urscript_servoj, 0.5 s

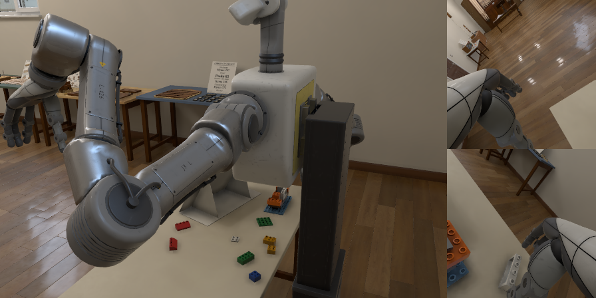R joints -38 48 2 69 13 -20 77, 103 -819 64, 0 0 -100, 40 -92 0, 53, tips 11 4 134, 17 99 136, 7 47 80, -11 44 72. L joints -3 83 48 139 93 -99 44, 402 448 667, 0 0 -100, -100 0 0, 104, tips 9 10 133, 25 -112 135, 6 -113 135, -11 -113 131. Torso joints 905. Base. Camera -241 974 917, 38 -86 -34, -92 -40 -2
servoj([-0.6629, 0.8372, 0.0394, 1.2003, 0.2276, -0.3481, 1.3415]) # right
rq_move(125) # right
set_thumb([0.011, 0.004, 0.134]) # right
set_index([0.017, 0.099, 0.136]) # right
set_middle([0.007, 0.047, 0.080]) # right
set_ring([-0.011, 0.044, 0.072]) # right
servoj([-0.0524, 1.4447, 0.8355, 2.4338, 1.6168, -1.7228, 0.7684]) # left
rq_move(0) # left
set_thumb([0.009, 0.010, 0.133]) # left
set_index([0.025, -0.112, 0.135]) # left
set_middle([0.006, -0.113, 0.135]) # left
set_ring([-0.011, -0.113, 0.131]) # left
set_torso([0.905])
set_base([0.000, 0.000, 0.0000])

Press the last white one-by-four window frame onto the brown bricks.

servoj([-0.6044, 0.8027, 0.0247, 1.1062, 0.2144, -0.3020, 1.3120]) # right
rq_move(194) # right
set_thumb([0.012, 0.011, 0.134]) # right
set_index([0.017, 0.089, 0.136]) # right
servoj([-0.0526, 1.4441, 0.8364, 2.4340, 1.6170, -1.7233, 0.7682]) # left
set_base([0.000, 0.000, 0.0003])
